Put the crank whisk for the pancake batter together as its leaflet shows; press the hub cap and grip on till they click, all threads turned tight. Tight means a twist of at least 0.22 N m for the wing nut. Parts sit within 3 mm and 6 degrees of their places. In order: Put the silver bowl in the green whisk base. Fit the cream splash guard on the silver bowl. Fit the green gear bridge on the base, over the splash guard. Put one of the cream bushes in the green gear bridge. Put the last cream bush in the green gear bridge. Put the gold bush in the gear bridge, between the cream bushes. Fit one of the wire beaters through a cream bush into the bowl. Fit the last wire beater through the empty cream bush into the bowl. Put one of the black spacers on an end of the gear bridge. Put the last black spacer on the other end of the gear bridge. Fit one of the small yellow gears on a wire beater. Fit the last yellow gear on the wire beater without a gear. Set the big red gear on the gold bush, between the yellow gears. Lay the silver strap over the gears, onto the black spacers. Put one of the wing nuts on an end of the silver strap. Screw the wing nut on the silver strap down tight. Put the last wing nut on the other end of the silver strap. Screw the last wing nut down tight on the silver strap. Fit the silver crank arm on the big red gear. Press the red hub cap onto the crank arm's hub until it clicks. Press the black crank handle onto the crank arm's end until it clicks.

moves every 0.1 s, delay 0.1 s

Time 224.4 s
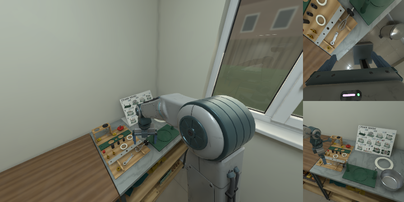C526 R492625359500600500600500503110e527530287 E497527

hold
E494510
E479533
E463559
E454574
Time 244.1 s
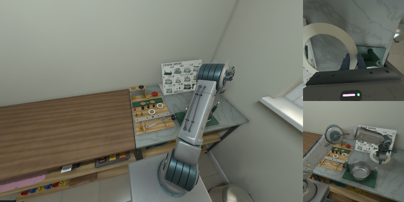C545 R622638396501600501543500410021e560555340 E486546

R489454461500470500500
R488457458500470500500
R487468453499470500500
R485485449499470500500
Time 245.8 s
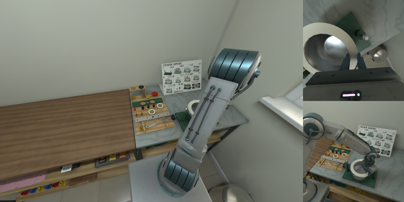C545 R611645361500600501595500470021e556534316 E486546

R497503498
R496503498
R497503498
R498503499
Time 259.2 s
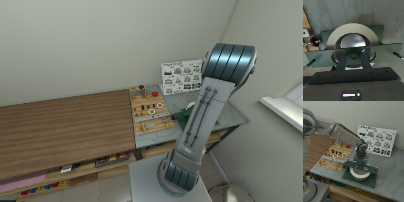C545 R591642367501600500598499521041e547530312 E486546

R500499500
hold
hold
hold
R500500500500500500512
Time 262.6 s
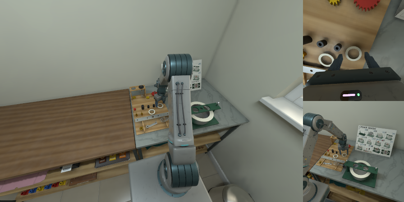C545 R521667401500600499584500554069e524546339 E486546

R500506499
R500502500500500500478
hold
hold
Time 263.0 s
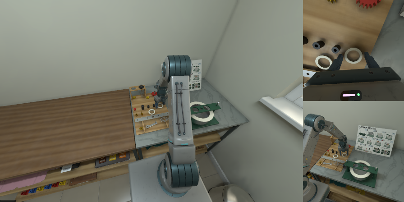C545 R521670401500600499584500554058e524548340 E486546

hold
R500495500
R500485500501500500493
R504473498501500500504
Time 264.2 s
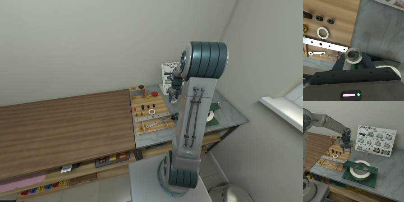C545 R546637386500600500584500553053e533530316 E486546

R548469472
R550474472
R552482471
R549496472
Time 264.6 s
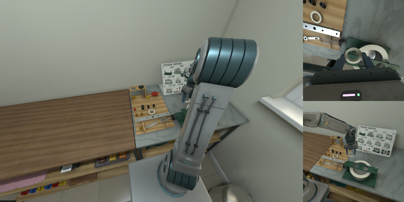C545 R566625374499600500584501554053e537525303 E486546

R540518476
R528532484
R514532492
R504523497
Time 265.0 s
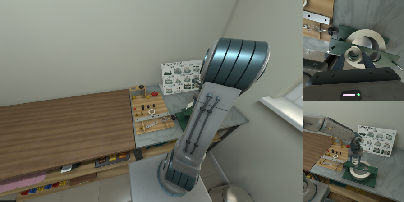C545 R580633365499600499585501553053e541525302 E486546

R500511500
hold
hold
hold
R500501499
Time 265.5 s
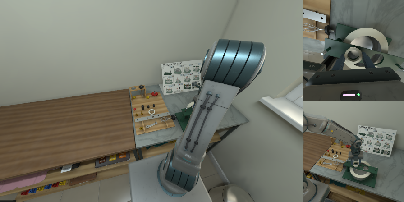C545 R581637365500600499585501553053e543526305 E486546

R500503499500500499500
R500504499
R499504500
R500505500
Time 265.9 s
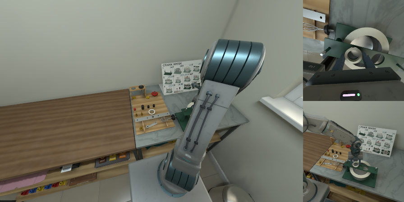C545 R581638365501600499584500554053e543526305 E486546

R500505500
R500504500
R500504500
R500504500
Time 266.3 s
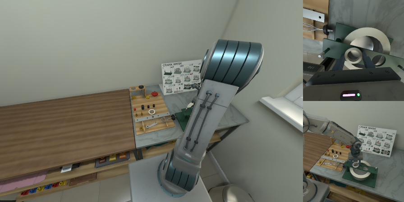C545 R581640365501600499585500553053e543527306 E486546

hold
hold
R500501500499500499512
R500498500
R499488500500500500500
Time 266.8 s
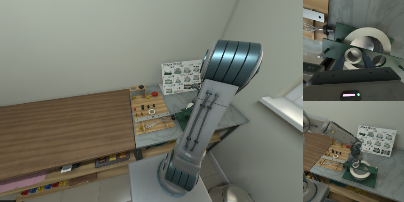C545 R581640365501600499585500553055e543527307 E486546

R496474501
R485462503
R472459507500500500503
R457470510
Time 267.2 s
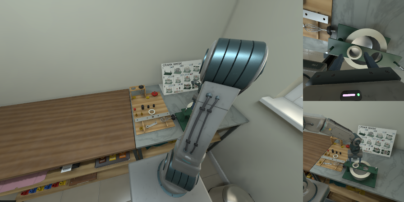C545 R578631366500600499585500553065e540525302 E486546

R448484512
R443497513
R442506513500499500500
R442513513
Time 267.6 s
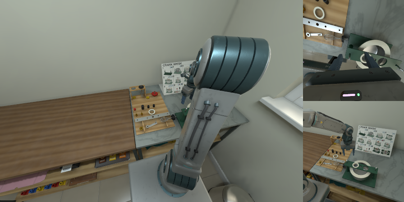C545 R561623370501600499585500553068e534523297 E486546

R444518513
R445522513
R447525512
R449528511
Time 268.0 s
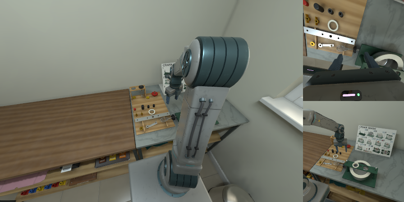C545 R535630376501600499584500554068e530524302 E486546

R450532511
R453536511
R457540510
R465543508
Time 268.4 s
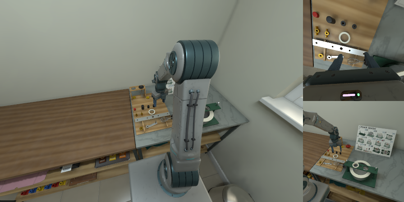C545 R517641381501600499584500554068e524529314 E486546

R474543506501499501500
R485536503
R494525501
R499513500500500500500
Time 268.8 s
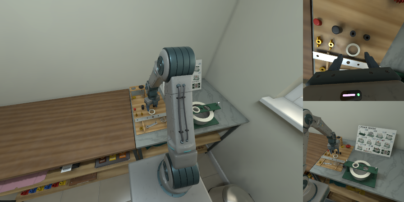C545 R503660384501600499584500555068e518537326 E486546

hold
hold
R501499500
hold
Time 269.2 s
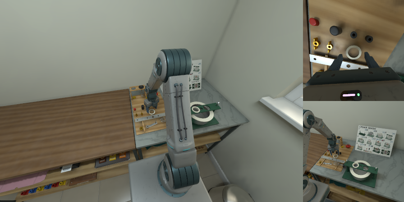C545 R502664384501600499584500555068e517538329 E486546

hold
R500507500
R500515501
R500517501
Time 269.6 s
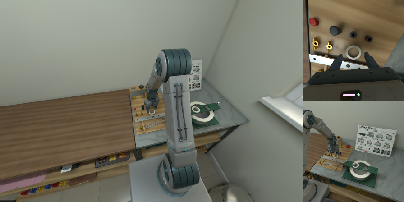C545 R503664384501600499584500555068e517539329 E486546

R500513500501500501500
R500507499
R500502499500501500478
hold
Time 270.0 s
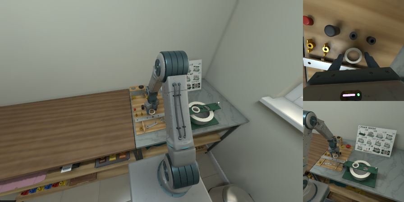C545 R503670384500600500584500555068e517541333 E486546

R500500500500500500500
hold
R500498500
R500488500
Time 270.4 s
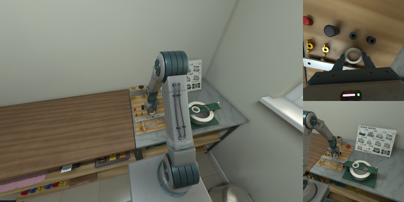C545 R503670384500600500584500554054e517541333 E486546

R501477500
R509466499
R520460498
R534459496
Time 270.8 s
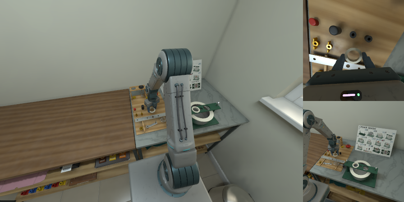C545 R503664384500600500584500555054e518537327 E486546

R544463494
R551468493
R555472493
R557475493
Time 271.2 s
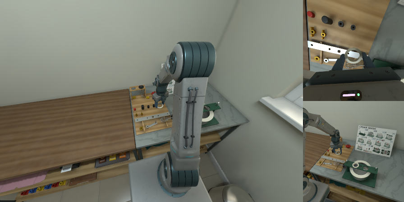C545 R520646382500600500584500554054e527529315 E486546

R557478493500501499500
R558481493
R559483493
R560485493
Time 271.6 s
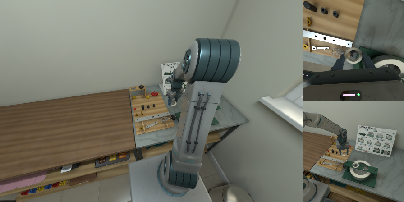C545 R541637379500600500584500554054e533526307 E486546

R560487492
R560489492
R560492493500501500500
R561495493
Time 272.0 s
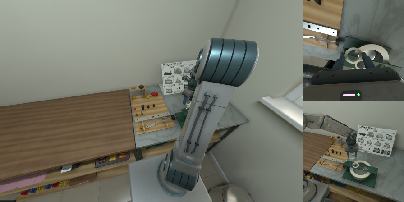C545 R569631375500600500584500554054e540526305 E486546

R561498493
R557505492
R551512493
R533517496
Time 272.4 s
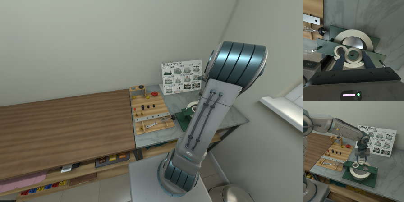C545 R594630371500600500585500553054e549529309 E486546

R515519499
R503513500
hold
hold
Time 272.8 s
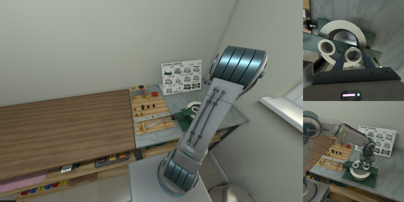C545 R603637370500600500585500553054e554532312 E486546

hold
hold
R499502499499500500500
R499504498
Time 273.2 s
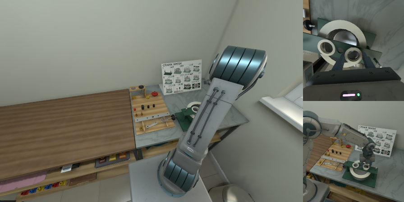C545 R603637370500600500585500553054e554532312 E486546

R500505499
R501504500
R500504500
R500504500
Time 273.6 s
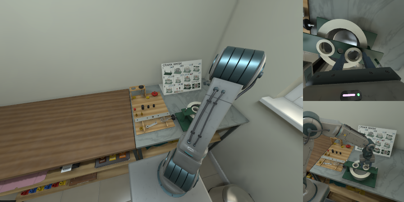C545 R602639369500600499585500553054e554533313 E486546

R500505500
R500504500
hold
hold
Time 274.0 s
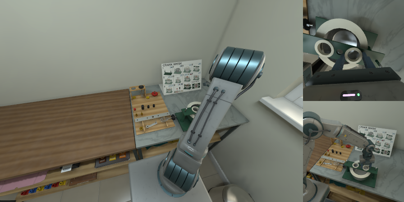C545 R602640370500600499585500553054e555533314 E486546

R500501500500500500512
R500498500500501500500
R499487500499504500500
R495474499500509500500
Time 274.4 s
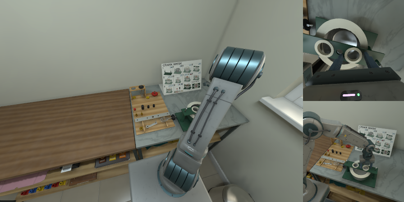C545 R602640369500600499585501552066e555533314 E486546

R482465496500517500500
R468463492500524500475
R454471490500528500500
R446481488500529500500
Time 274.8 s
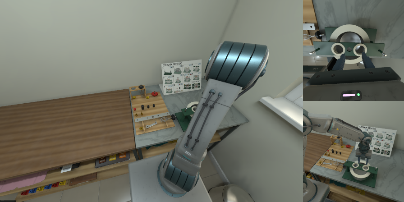C545 R593626368500600499596500528041e547528307 E486546

R442491488500529501500
R442497488500529501500
R441502487500529501500
R441505487499529500500
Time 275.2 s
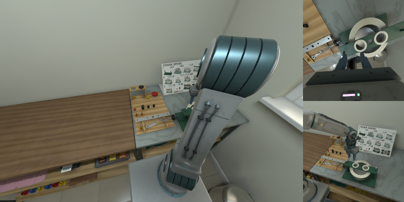C545 R569623363500600500599500486041e536522295 E486546

R441508487499529500500
R442510488500529501500
R443512487500529501500
R443514487500529501500
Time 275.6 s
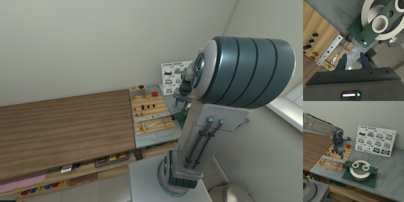C545 R548625359500600499588500452041e530520286 E486546

R443516488500529501500
R444518488500529501500
R445520488500529501500
R445522488500529501500
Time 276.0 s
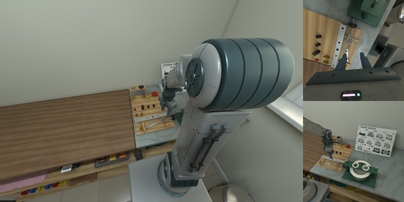C545 R521633353500600500557500418041e527520284 E486546

R446524489500527500500
R447525489501523500500
R449529489501515501500
R451532489
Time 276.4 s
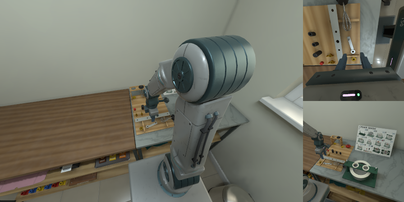C545 R499643349500600500525500403041e523521290 E486546

R458537491
R467538494
R480533496
R492524499
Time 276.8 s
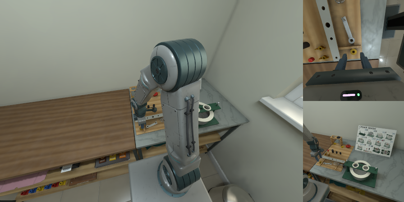C545 R483658346500600501522501402041e514526304 E486546

R499513499
hold
R500500500
hold
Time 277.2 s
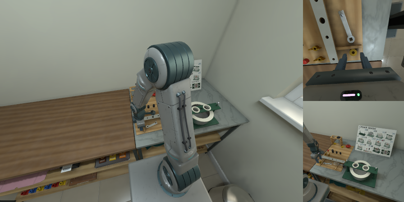C545 R482663345500600501522501402041e509529309 E486546

R500501501
R500508501499499500500
R500514500499499499500
R501516500
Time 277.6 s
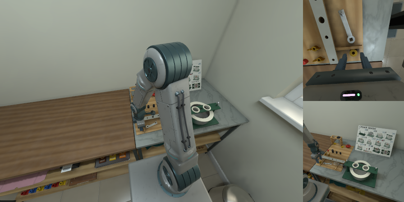C545 R482664346500600501522501403041e509529311 E486546

R500512500
R501507500
R500502501499500500478
R500500500
